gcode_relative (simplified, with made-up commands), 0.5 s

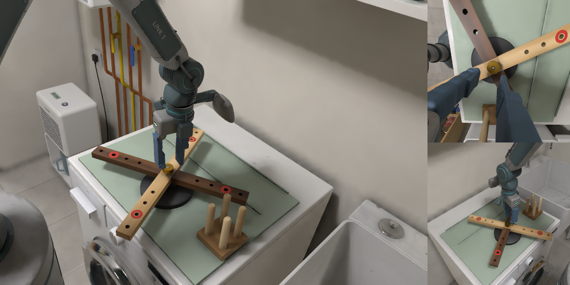R 504 -92 131, 1 0 -100, 92 -40 1, 37. Camera -26 -540 716, 67 43 -60, 60 -79 10

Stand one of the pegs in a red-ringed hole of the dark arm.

G91 G1 X-32.4 Y-93.8 Z28.3 A0.0 B0.2 C38.5 S30.2
